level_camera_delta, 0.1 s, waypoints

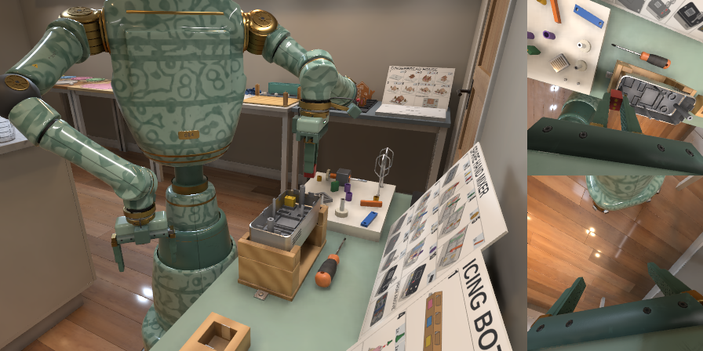R -281 509 680, 0 100 0, 96 0 29, 110. L 110 280 735, -1 100 1, -36 1 -93, 19. Base. Camera 1283, 0 38 92, 100 0 0

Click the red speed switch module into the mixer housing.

R500500500 L497524464499509501490 B500500500
